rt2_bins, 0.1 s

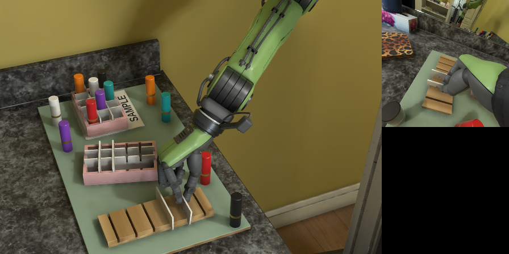R 384 -358 47, 20 17 -96, 75 -66 5, 0, tips 15 37 125, 17 51 125, 6 43 73, -10 40 65. Base. Camera 1030 86 814, -66 -43 -61, -55 84 0

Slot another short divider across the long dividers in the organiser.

0 128 128 128 128 128 128 255 128 128 128 128 129 129 128 128 127 128 128 127 128 128 128
